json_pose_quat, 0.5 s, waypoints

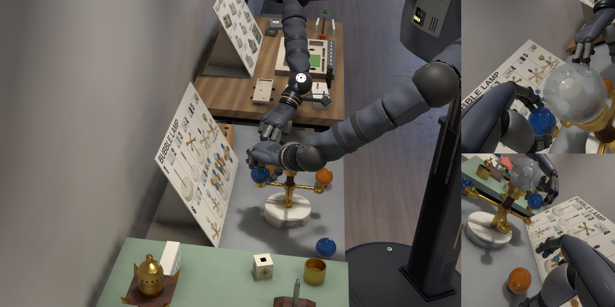R 497 -104 898, 28 19 -94, 77 54 34, 84, tips 15 -3 125, 24 96 125, 6 96 126, -10 40 66, -21 39 59. L 615 73 962, 14 -36 -92, -33 86 -38, 42, tips 15 -17 124, 24 -74 125, 6 -75 125, -10 -43 56, -22 -42 51. Camera 1175 1263 1864, -31 -78 -54, -93 36 2
{"right": {"position": [0.497, -0.104, 0.898], "rotation": [0.080, 0.455, 0.874, 0.152], "gripper": 0.084, "thumb": [0.015, -0.003, 0.125], "index": [0.024, 0.096, 0.125], "middle": [0.006, 0.096, 0.126], "ring": [-0.010, 0.040, 0.066], "little": [-0.021, 0.039, 0.059]}, "left": {"position": [0.615, 0.073, 0.962], "rotation": [0.035, -0.178, 0.964, -0.192], "gripper": 0.042, "thumb": [0.015, -0.017, 0.124], "index": [0.024, -0.074, 0.125], "middle": [0.006, -0.075, 0.125], "ring": [-0.010, -0.043, 0.056], "little": [-0.022, -0.042, 0.051]}}

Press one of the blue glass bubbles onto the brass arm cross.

{"left": {"position": [0.598, 0.043, 0.966], "rotation": [0.015, -0.069, 0.979, -0.192], "gripper": 0.027, "thumb": [0.020, -0.057, 0.110], "index": [0.022, -0.054, 0.120], "middle": [0.005, -0.054, 0.118], "little": [-0.021, -0.042, 0.051]}}
